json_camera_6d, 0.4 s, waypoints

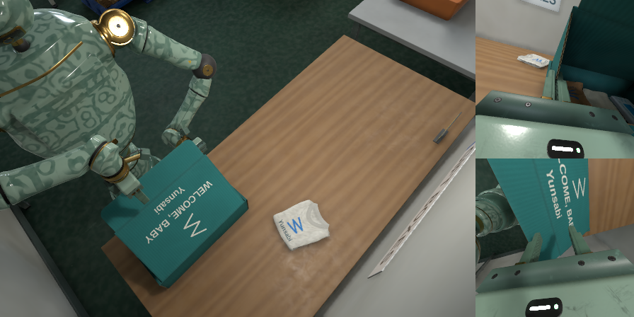R -287 101 899, 18 53 83, 68 54 -49, 53. L -105 33 1136, 71 59 -38, -70 64 -30, 3. Base. Camera 1128, -9 -48 -87
{"right": {"position": [-0.287, 0.101, 0.899], "rotation": [0.712, -0.652, 0.260, 0.678, 0.544, -0.494], "gripper": 0.053}, "left": {"position": [-0.105, 0.033, 1.136], "rotation": [-0.069, -0.484, -0.872, -0.702, 0.644, -0.303], "gripper": 0.003}, "base": [0.000, 0.000, 0.000]}

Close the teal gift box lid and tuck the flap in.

{"right": {"position": [-0.237, 0.051, 0.933], "rotation": [0.732, -0.641, 0.229, 0.652, 0.564, -0.507], "gripper": 0.056}, "left": {"position": [-0.106, 0.033, 1.136], "rotation": [-0.065, -0.476, -0.877, -0.707, 0.642, -0.297], "gripper": 0.005}, "base": [0.000, 0.000, 0.000]}
